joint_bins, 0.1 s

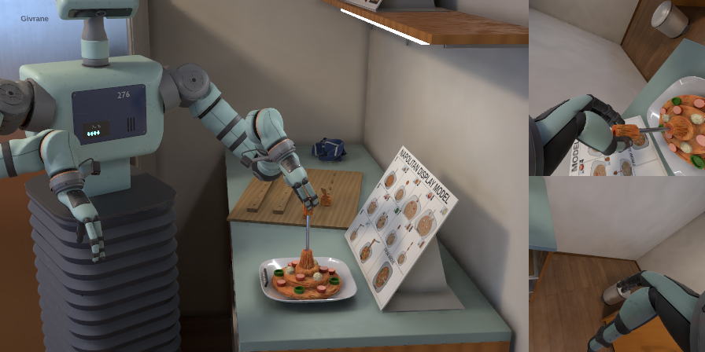R joints 49 67 -47 135 76 -103 105, 420 -204 216, 0 0 -100, 100 0 0, 81, tips 13 -10 103, 18 89 104, 3 90 105. L joints 30 35 -12 121 59 -126 50, 490 287 221, 11 43 -90, -97 23 -1, 18, tips 13 -22 105, 18 -53 106, 4 -52 105. Torso joints 306. Base. Camera 1555 -618 752, -76 56 -32, 59 81 0

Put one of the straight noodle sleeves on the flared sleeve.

128 128 128 128 128 128 128 255 128 128 128 128 128 128 128 128 128 124 129 124 126 119 139 125 11 128 128 128 128 128 128 128 128 128 128 128 128 128
